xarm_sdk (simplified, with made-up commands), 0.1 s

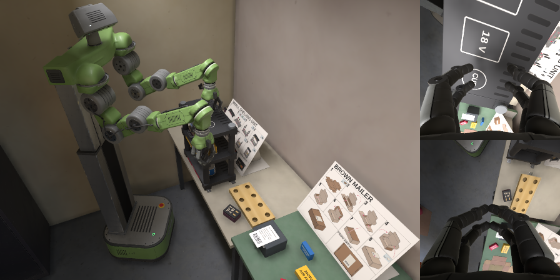R 558 -324 1160, 0 0 -100, 76 65 0, 0, tips 18 -8 146, 18 5 146, -18 6 146, -18 -7 146. L 555 60 1164, 0 -1 -100, 72 69 -1, 60, tips 19 38 147, 18 -38 147, -18 -38 147, -18 38 147. Base. Camera 694 -1267 2022, -9 78 -62, 100 9 -3
right.set_servo_cartesian([557.9, -324.3, 1159.7, -180.0, -0.2, 130.5])
right.set_gripper_position(0)
right.move_thumb(18.3, -8.3, 145.9)
right.move_index(18.4, 4.6, 146.3)
right.move_middle(-18.4, 5.8, 145.6)
right.move_ring(-18.4, -7.2, 146.0)
left.set_servo_cartesian([554.7, 60.1, 1164.0, -179.7, 0.2, 133.9])
left.set_gripper_position(405)
left.move_thumb(18.6, 38.2, 147.0)
left.move_index(18.4, -37.8, 146.6)
left.move_middle(-18.4, -37.6, 146.7)
left.move_ring(-18.4, 37.9, 146.6)
base.move(0.0, 0.0, 0.0)

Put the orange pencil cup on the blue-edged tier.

right.set_servo_cartesian([558.1, -324.7, 1159.5, -179.9, -0.1, 130.5])
right.move_thumb(18.3, -6.0, 145.0)
right.move_index(18.4, 0.7, 144.7)
right.move_middle(-18.4, 2.5, 144.2)
right.move_ring(-18.4, -4.2, 144.2)
left.set_servo_cartesian([556.2, 71.2, 1162.8, -180.1, 0.0, 134.8])
left.set_gripper_position(407)
left.move_thumb(18.6, 38.4, 147.0)
left.move_index(18.4, -38.2, 146.7)
left.move_middle(-18.4, -38.0, 146.7)
left.move_ring(-18.4, 38.3, 146.6)
base.move(0.1, -0.1, 0.0)
